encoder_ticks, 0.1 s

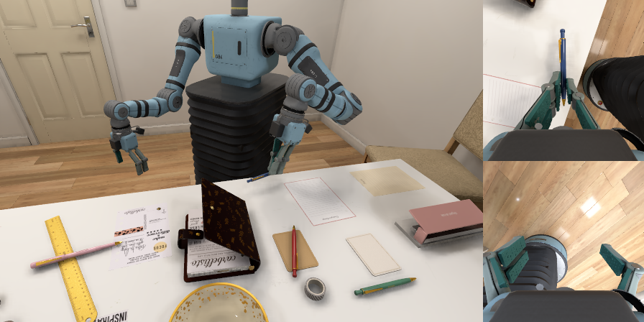R joints 31 0 73 0 -104 0, 454 -212 661, 0 0 -100, 0 -100 0, 120. L joints 10 53 123 62 -103 1, 352 334 803, 23 -12 -97, -47 -88 0, 9. Torso joints 227. Camera 931 571 1212, -72 -44 -53, -53 85 1
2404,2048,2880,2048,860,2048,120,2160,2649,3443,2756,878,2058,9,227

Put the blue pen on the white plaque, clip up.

2404,2047,2880,2047,860,2048,120,2174,2732,3362,2800,936,2094,7,227
